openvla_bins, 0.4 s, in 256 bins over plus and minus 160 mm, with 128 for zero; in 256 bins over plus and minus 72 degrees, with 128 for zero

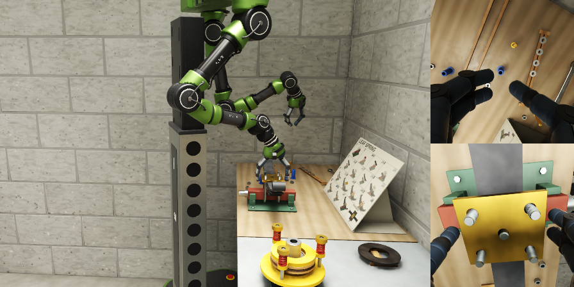R 241 143 1453, -2 97 24, -100 -3 5, 101, tips 0 -59 145, 12 60 147, -12 60 147. L 407 -106 1808, -9 93 35, 95 -2 31, 17, tips 0 16 143, 12 -18 145, -12 -18 145. Base. Camera 1435, 1 -97 -23

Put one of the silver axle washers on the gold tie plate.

128 127 127 128 128 128 208 128 129 128 128 126 127 128 126 127 128 128 128 128 128 128 48 128 140 133 128 119 131 128 120 131 128 128 128
